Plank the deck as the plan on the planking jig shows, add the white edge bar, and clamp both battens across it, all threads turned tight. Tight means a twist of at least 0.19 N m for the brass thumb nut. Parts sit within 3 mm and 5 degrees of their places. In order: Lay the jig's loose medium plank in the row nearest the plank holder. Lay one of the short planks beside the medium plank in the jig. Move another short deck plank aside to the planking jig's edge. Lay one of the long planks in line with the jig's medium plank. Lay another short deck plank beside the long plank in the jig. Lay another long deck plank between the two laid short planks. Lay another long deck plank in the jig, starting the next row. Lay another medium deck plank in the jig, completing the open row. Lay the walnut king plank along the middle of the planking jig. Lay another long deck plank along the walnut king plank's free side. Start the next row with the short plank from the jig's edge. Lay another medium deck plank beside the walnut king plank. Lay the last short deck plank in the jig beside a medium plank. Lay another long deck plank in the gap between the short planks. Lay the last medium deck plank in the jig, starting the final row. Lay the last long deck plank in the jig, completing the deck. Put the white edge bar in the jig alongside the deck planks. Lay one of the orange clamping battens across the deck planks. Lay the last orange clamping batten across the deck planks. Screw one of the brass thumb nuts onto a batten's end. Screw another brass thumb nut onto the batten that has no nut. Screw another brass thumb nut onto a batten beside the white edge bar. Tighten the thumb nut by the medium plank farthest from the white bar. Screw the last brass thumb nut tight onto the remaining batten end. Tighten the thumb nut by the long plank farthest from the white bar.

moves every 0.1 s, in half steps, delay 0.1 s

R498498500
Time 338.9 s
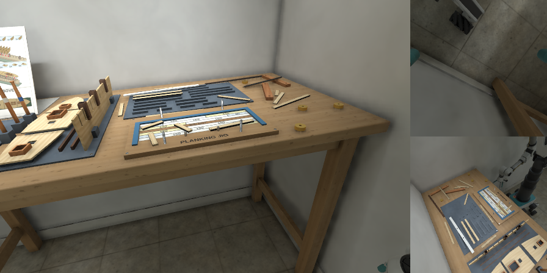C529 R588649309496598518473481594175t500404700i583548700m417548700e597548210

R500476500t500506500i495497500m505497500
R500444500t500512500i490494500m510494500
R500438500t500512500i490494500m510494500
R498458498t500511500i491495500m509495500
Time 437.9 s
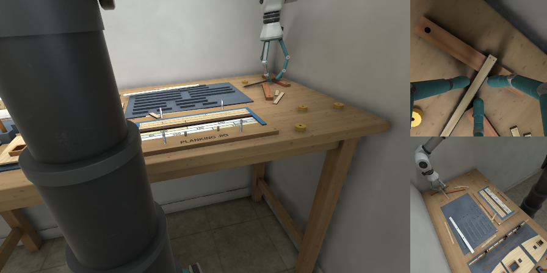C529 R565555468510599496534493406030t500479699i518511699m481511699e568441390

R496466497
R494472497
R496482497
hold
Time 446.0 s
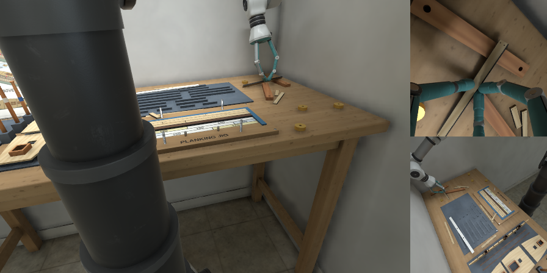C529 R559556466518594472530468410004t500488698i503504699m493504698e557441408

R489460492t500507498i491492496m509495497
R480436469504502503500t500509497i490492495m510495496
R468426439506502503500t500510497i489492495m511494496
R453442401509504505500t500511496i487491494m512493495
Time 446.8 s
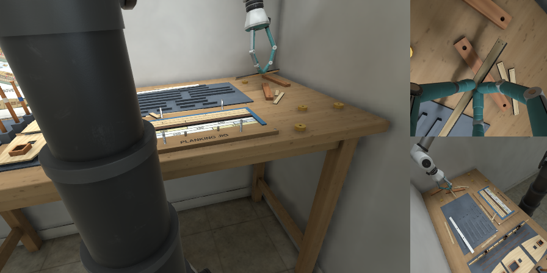C529 R547544442513597481529478407002t500488699i502503698m494503697e580422393

R424498346515506512500
R426496347516506512500
R426496347517506510500
R426496347517506510500
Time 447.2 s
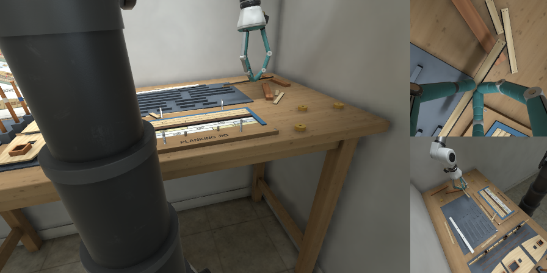C529 R534544417507599491527490404002t500488699i502503698m494503697e587414385

R426498347515506510500
R426498349513506510500
R427500353513506508500
R435506368511504508500
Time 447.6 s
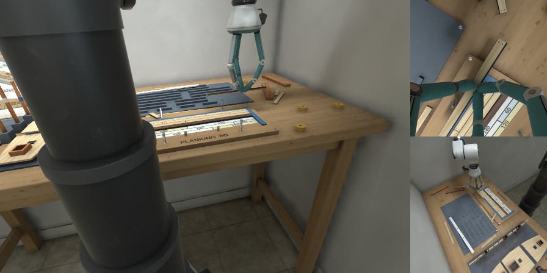C529 R521544391501600501524501403002t500488699i502503698m494503697e587414384

R444516389507504505500
R460526422506502503500
R473532450
R487526474502500500500
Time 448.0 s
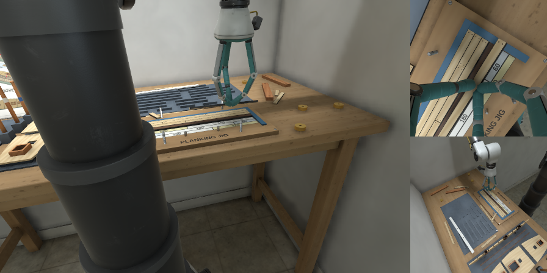C529 R512547373498600506522506403002t500488699i502503698m494503697e582425389

hold
R499502496
hold
hold
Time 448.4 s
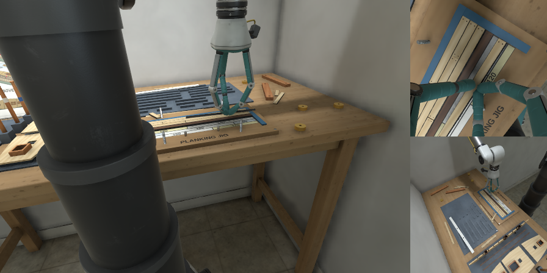C529 R511550371498600507522507403002t500488699i502503698m494503697e582427390

hold
hold
R498500500
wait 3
R500502498504498499500
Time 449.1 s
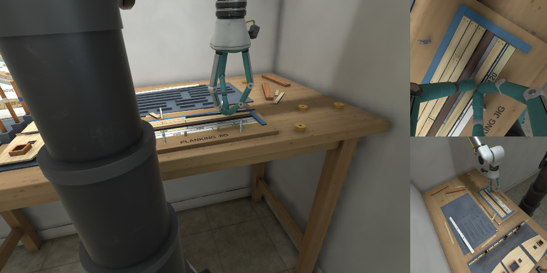C529 R510550372498600507522507403002t500488699i502503698m494503697e581427390

R500508500508498497500
R498516500508498497500e488514511
R498520500
R498522500
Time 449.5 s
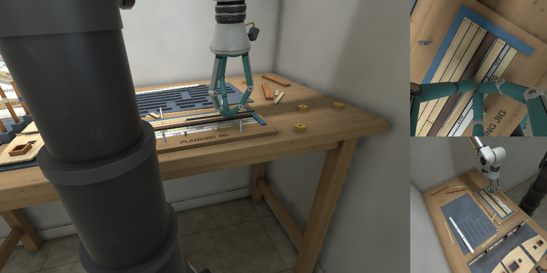C529 R510552372499599511523511403002t500488699i502503698m494503697e579430392

R500520498
R502514498
R502508498500500498500
R502502502
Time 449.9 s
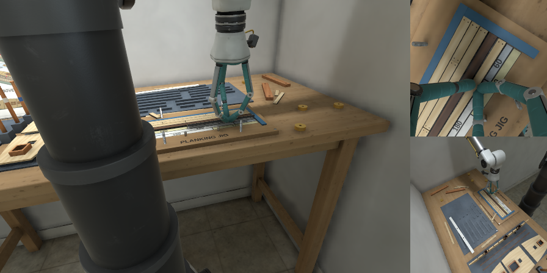C529 R511555372499599511523511403002t500488699i502503698m494503697e578432392

R499500504
hold
hold
hold
Rt500510496i489492494m511494495
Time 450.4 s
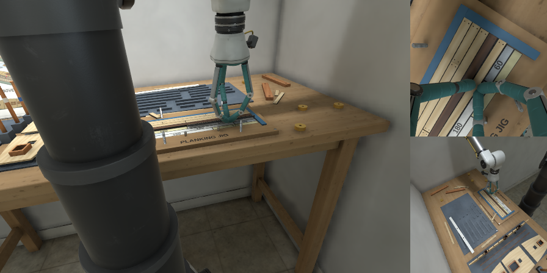C529 R511556373500599511524510403002t500489699i502503698m494503697e578432392

R500498500t500502499i499498498m502499499
Rt500494500i512505500m492505501
R498494500t500491501i515507501m488507502
R494480499500502500500t500489502i515507502
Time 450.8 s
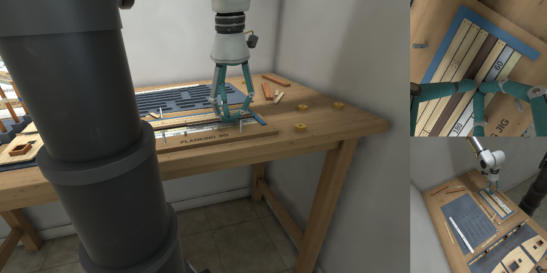C529 R511555373500599511523511403018t500484698i512507698m487507698e578432392

R486464500500506500500t500494501i507503501
R467444506498520498500t500499500i502501500
R442434514496536497500
R407448528492558497500t500501500i499500500
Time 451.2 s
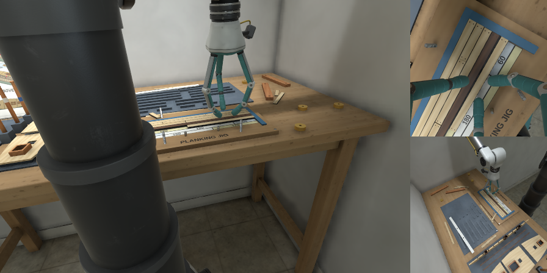C529 R506547375502599510513510401030t500478699i519511699m482510699e577431394

R380470536490574497500
R365488542488586496500
R361494544488592496500e395576556
R363498544490592499500e399564547
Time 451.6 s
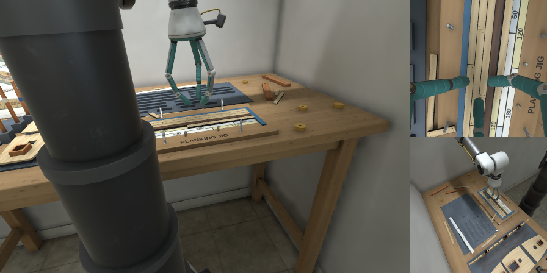C529 R485544381507600501465503406029t500479699i518511699m482510699e561445404

R367498542490588501500
R380504536492574503500
R399512531494558503500
R429522521495538503500
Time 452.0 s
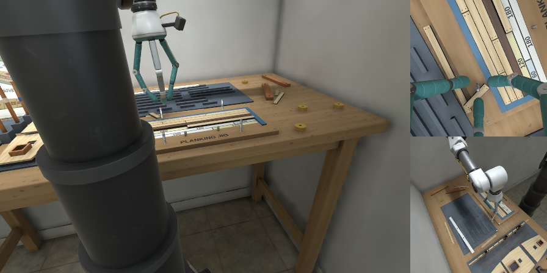C529 R463545388505600492426498433029t500479699i518511699m482510699e545455409

R456528510498524502500
R479522503
R492512499
hold
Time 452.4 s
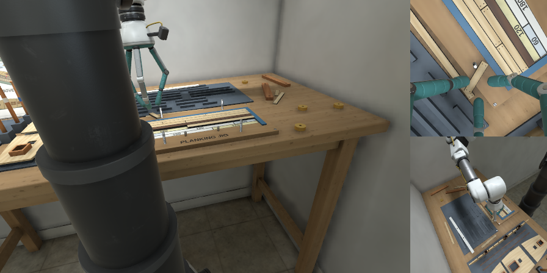C529 R457549389504599490419497441029t500479699i518511699m482510699e540459409

hold
hold
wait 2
R501506496502502500500
R501516496
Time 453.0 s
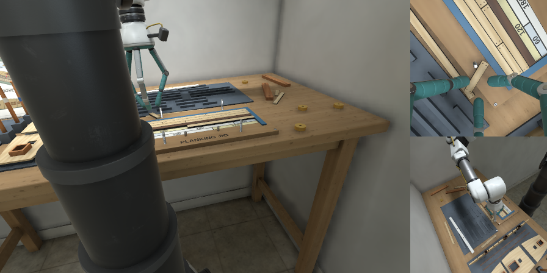C529 R457549390503600491419497441029t500479699i518511699m482510699e540459409

R501522496
R501524496
R501522494
R501520494
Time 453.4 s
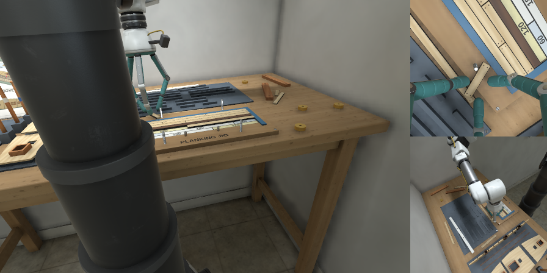C529 R457554389503600491419497441029t500479699i518511699m482510699e540460408

R499514496
R498508498
hold
hold
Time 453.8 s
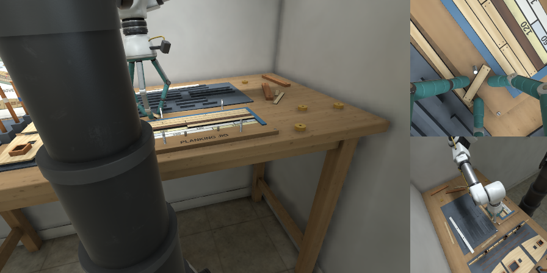C529 R457556389503600491419497441029t500479699i518511699m482510699e540461408

Rt500503500i498499500m502499500
Rt500505500i497498500m504498500
Rt500505500i497498500
Rt500505500i497498500m504498500
Rt500505500i497498500m504498500
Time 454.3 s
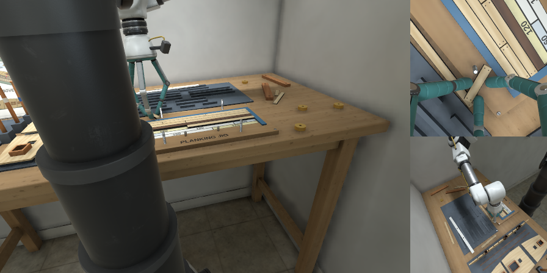C529 R457556389503600491419497441020t500485700i514509699m486508699e540461408

Rt500501500i496498500m504498500
Ri496497500m504497500
Rt500499500i496497500m504497500
Ri496497500m504497500
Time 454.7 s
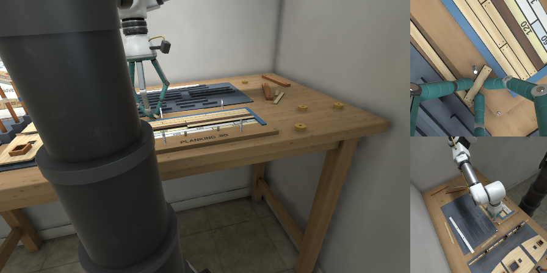C529 R457556389503600491419497441015t500484700i511507700m490507700e540461408

Ri496497500m504497500
Ri496496500m504496500
Ri495496500m505496500
Ri495496499m505496499
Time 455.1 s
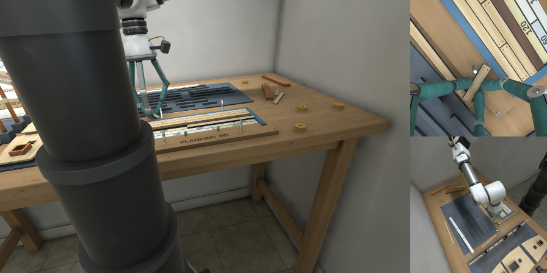C529 R457556389503600491419497441010t500483700i507505700m493505700e540461408

Rt500505498i496497498m503497498
Rt500510497i491494496m508494496
Ri492494496m508494496
R500498498
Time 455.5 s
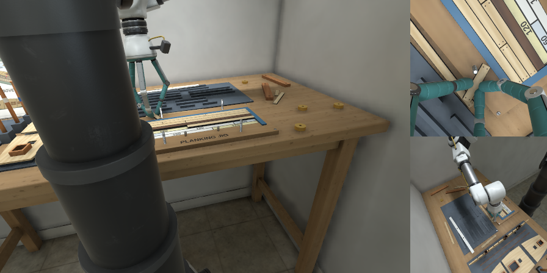C529 R457556389503600491419497441003t500488698i505503699m495503699e540461408

R500486498i492494496m508494496
R498466500t500507498i490494495m510494496
R497434504t500508497i489493495m511493495
R504412503502498500500t500510496i488493494m513493494e518458517
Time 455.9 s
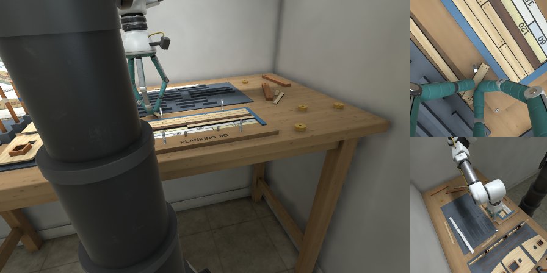C529 R457551389503600491419497441003t500487699i504503699m496503699e541459409

R534404490502484500500t500511496i486492493m514492493
R568412477504468501500t500512496i485491493m515491493
R604440464506450499500i484490492m515490493
R625470454508440499500
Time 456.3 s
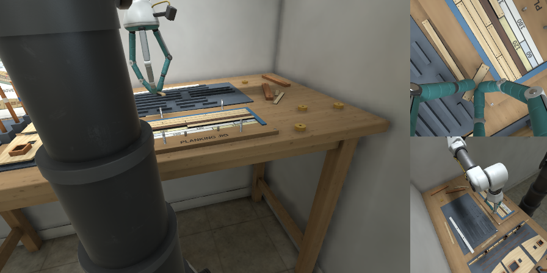C529 R467536387504600495430499429002t500488698i504503699m496503699e550449409

R636490450508430499500
R640498448510424501500
R640498448510422503500
R638500448510422503500
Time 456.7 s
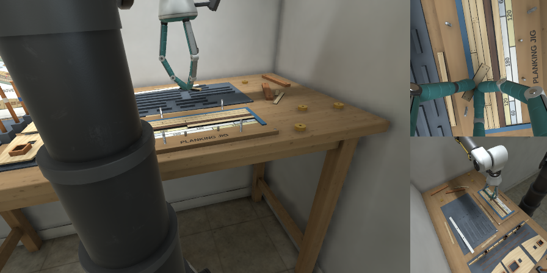C529 R492535380503600503467503406002t500488698i504503699m496503699e571435399

R630518451507426505500
R617540455507432505500
R598556463505444505500
R579562470504458503500
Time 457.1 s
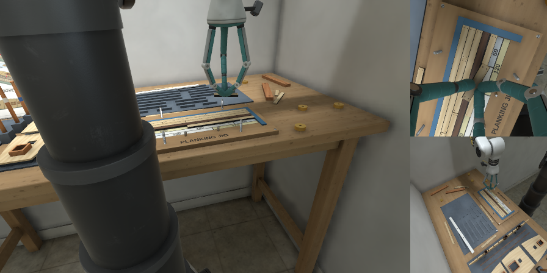C529 R513541373497600507508508401002t500488698i504503699m496503699e585418386

R555554481502472502500
R536544487502484500500
R517526492500492500500
hold
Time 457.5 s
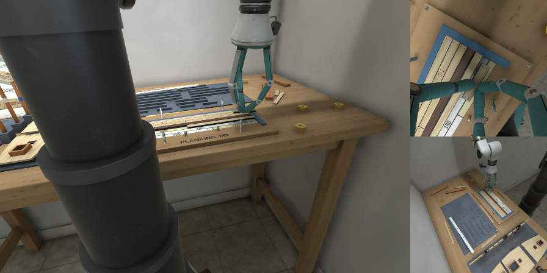C529 R521550370495600508521509403002t500488698i504503699m496503699e587417384

hold
hold
R496502497503500494500
R494506497507500491500
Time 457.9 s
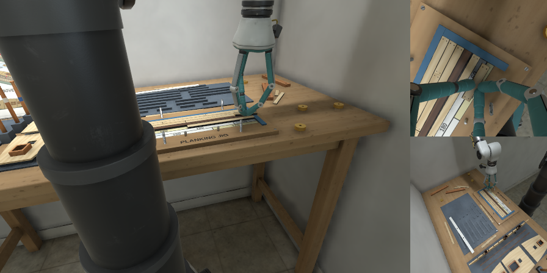C529 R521550370496600508522509403002t500488698i504503699m496503699e586417385

R494514497
R496520497
R498522498
R500520498
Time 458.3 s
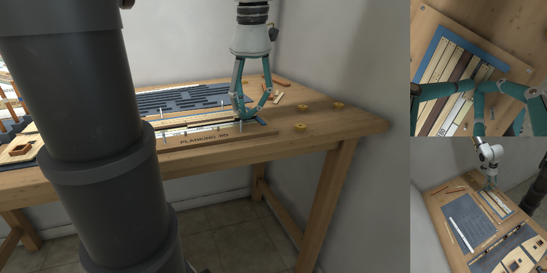C529 R521553370499599511522511403002t500488698i504503699m496503699e584423387

R502514498501502496500
R502508500501502494500
R500502502
R497500506
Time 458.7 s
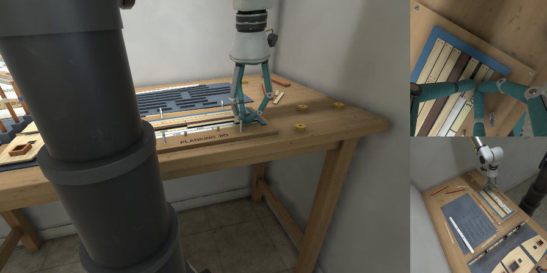C529 R521555371502599511521510403002t500488698i504503699m496503699e583425388

hold
hold
hold
Ri485490493
R500498500t500507497i492494495m508494495
